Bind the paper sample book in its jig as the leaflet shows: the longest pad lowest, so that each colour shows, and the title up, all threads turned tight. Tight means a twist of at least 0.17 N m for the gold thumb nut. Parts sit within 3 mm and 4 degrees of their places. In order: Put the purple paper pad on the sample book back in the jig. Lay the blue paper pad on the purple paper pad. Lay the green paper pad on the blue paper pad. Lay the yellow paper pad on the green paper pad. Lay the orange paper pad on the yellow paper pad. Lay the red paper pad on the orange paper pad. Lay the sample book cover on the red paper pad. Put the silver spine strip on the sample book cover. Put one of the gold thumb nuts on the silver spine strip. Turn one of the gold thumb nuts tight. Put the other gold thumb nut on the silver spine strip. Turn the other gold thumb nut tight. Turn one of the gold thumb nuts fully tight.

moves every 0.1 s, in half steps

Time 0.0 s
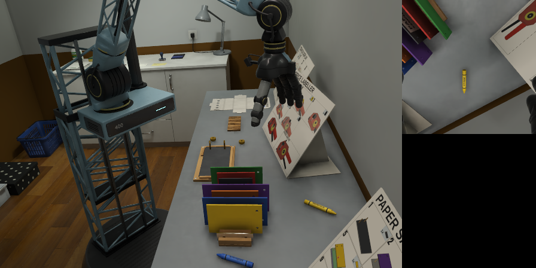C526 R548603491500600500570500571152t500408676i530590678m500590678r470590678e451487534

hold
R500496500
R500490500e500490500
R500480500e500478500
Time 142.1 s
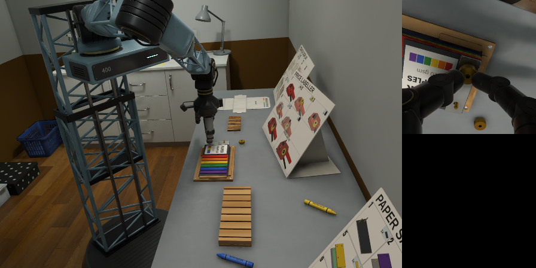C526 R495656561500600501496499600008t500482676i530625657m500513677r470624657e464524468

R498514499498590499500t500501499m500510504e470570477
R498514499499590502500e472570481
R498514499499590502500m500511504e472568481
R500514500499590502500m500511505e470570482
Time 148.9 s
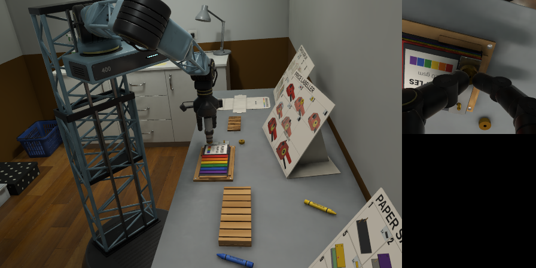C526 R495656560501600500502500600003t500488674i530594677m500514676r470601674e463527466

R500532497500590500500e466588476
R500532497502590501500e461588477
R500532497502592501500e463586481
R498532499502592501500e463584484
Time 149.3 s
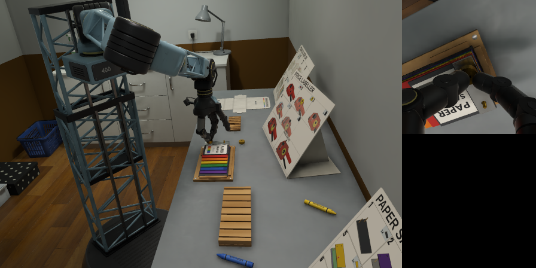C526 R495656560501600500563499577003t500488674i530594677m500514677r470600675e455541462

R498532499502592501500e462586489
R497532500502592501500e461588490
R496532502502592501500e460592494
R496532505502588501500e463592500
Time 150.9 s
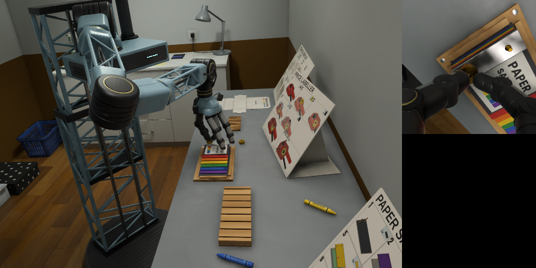C526 R495656560501600500571499430003t500489674i530594677m500515677r470599675e437575460

hold
hold
R500526503t500508497i500503498m500482494r500501499
R500518503t500502500i500515492m500489498r500511493
R500512503t500496501i500522487m500498500r500520487
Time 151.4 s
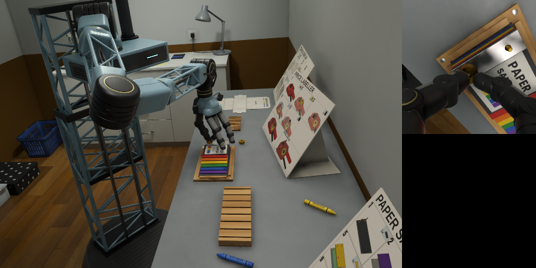C526 R495656560501600500571499430003t500489674i530599674m500515677r470602673e437575460

R500506503t500494502i500526483m500501501r500521485
R500498503t500493502r500515489
R499492502502496501500t500492502r500508493
R500492500502464501500t500495501m500501501e507476495
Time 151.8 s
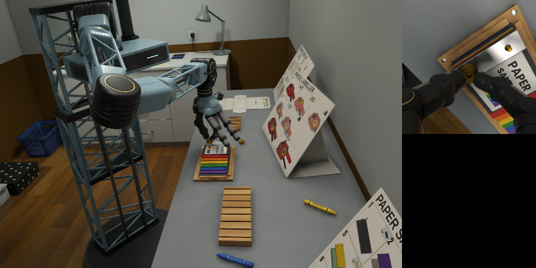C526 R495655560500600500572500430010t500483676i530624658m500516678r470623658e438574460

R500496500500430500500t500499500e519454493
R500500500500414500500i500501499
R500502500500412500500e532432496
R498500499500412500500t500501500m500499500e525438495
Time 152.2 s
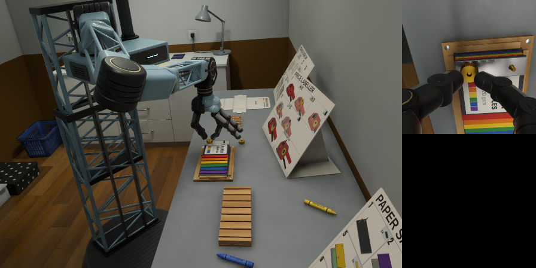C526 R495655560500600500598500482012t500481676i530623658m500516678r470624657e444562459

R498500499501410498500i500502498
R498500499502410501500e527438502
R501500498502412501500
R501500498500412500500e528444508
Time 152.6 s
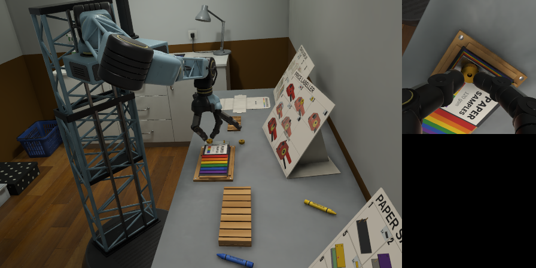C526 R495655560500600500587499549010t500482676i530623659m500515678r470624657e450548460

R500500500500412500500
R500502500500412500500e528446511
R501500498500410500500e526446512
R498500499500410500500
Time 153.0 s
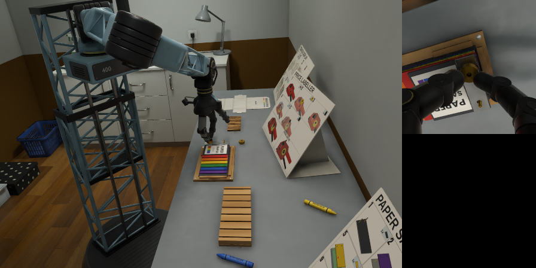C526 R495655560501600500537500593010t500482676i530623659m500515678r470624657e457536463

R500500500500412500500e528444516
R500500500500412500500e526452519
R500498500502412501500
R498500499502412501500e526448522
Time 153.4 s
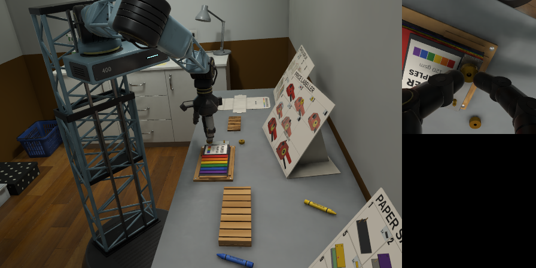C526 R495655560501600500471500596010t500482676i530623659m500515678r470625657e463523467

R500500500500412500500
R500500500500412500500e529452528
R500500500500410500500
R500500500500410500500e528452532
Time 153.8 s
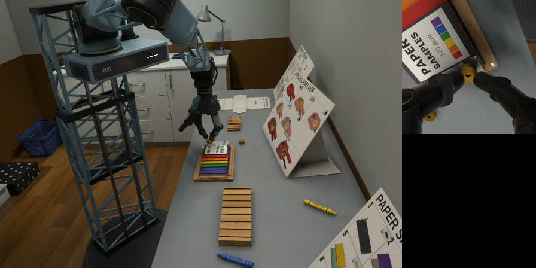C526 R495655560500600500417500556010t500482676i530623659m500515678r470625657e470512474

R500498500500412500500
R500498500500412500500e527454536
R500500500500412500500
R500500500500410500500e527456539
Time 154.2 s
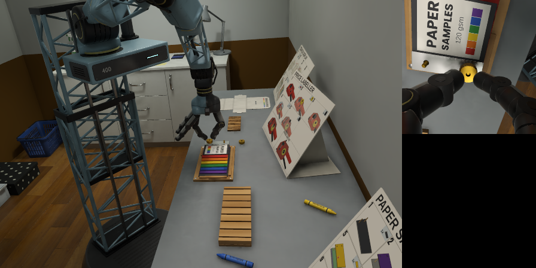C526 R495655560501600500400501492010t500482676i530623659m500515678r470625657e476502482

R500500500500410500500
R500500500502436501500
R500500500502472501500e507486514
R501498498500494500500
